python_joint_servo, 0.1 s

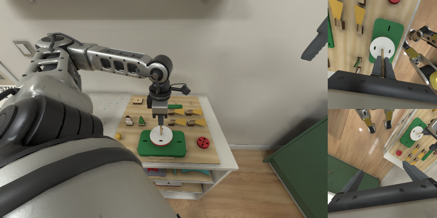R joints 147 14 -105 84 -36 98 -114, 341 -22 461, 0 0 -100, 0 100 0, 110. L joints 120 78 -120 138 -86 86 13, 293 278 171, 0 1 -100, -71 -70 -1, 9. Torso joints 437. Base. Head 46 42. Camera 98 60 497, 52 54 -67, 72 -69 0
right.servo_j([2.558, 0.242, -1.830, 1.458, -0.631, 1.715, -1.986])
right.gripper.move(0.110)
left.servo_j([2.101, 1.362, -2.096, 2.403, -1.509, 1.496, 0.219])
left.gripper.move(0.009)
torso.move(0.437)
base.move(0.000, 0.000, 0.000)
head.move(0.804, 0.732)

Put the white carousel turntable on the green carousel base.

right.servo_j([2.558, 0.244, -1.830, 1.460, -0.631, 1.713, -1.986])
left.servo_j([2.065, 1.349, -2.094, 2.418, -1.531, 1.463, 0.244])
left.gripper.move(0.000)
torso.move(0.438)
head.move(0.803, 0.731)
